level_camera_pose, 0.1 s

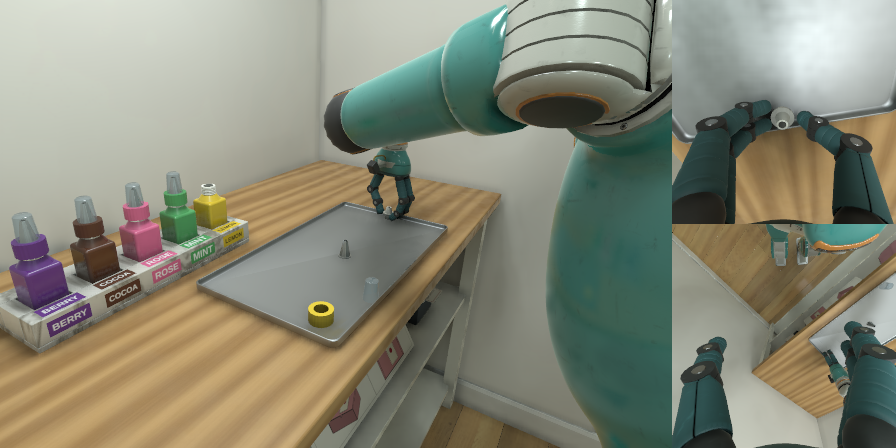R 414 9 703, 0 100 0, -95 0 -31, 126, tips 0 -75 146, 12 74 147, -12 74 147. L 133 346 909, 0 100 0, -71 0 71, 28, tips 0 23 145, 12 -22 146, -12 -21 147. Base. Camera 1170, 1 39 92, 100 -3 0
R604502426500600500405500469126t500500500i500500500m500500500 L533587477500600500429500571028t500500500i500500500m500500500 B500500500

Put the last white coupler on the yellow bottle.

L533587477500600500429500571021t500496500i500504500m500505500
